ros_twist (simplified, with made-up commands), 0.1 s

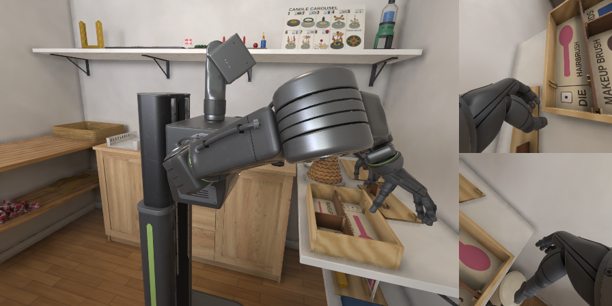R 531 -95 165, 0 0 -100, 100 0 0, 81, tips 13 -10 103, 18 89 104, 3 90 105, -11 90 102, -24 88 86. L 558 267 109, -5 24 -97, -66 72 21, 26, tips 13 -20 105, 18 -59 105, 3 -59 106, -11 -59 102, -23 -60 91. Base. Camera 268 -648 422, -24 93 -27, 97 26 4

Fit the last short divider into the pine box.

right_twist: {linear: {x: 0.000, y: 0.003, z: 0.000}, angular: {x: 0.00, y: 0.00, z: 0.00}}
right_gripper: {position: 0.081}
right_thumb: {thumb_x: 0.000, thumb_y: 0.000, thumb_z: 0.000}
right_index: {index_x: 0.000, index_y: 0.000, index_z: 0.000}
right_middle: {middle_x: 0.000, middle_y: 0.000, middle_z: 0.000}
right_ring: {ring_x: 0.000, ring_y: 0.000, ring_z: 0.000}
right_little: {little_x: 0.000, little_y: 0.000, little_z: 0.000}
left_twist: {linear: {x: 0.140, y: 0.201, z: 0.007}, angular: {x: 0.37, y: -0.41, z: 0.99}}
left_gripper: {position: 0.026}
left_thumb: {thumb_x: 0.000, thumb_y: 0.000, thumb_z: 0.000}
left_index: {index_x: 0.000, index_y: 0.000, index_z: 0.000}
left_middle: {middle_x: 0.000, middle_y: 0.000, middle_z: 0.000}
left_ring: {ring_x: 0.000, ring_y: 0.000, ring_z: 0.000}
left_little: {little_x: 0.000, little_y: 0.000, little_z: 0.000}
cmd_vel: {linear: {x: 0.000, y: 0.000}, angular: {z: 0.00}}
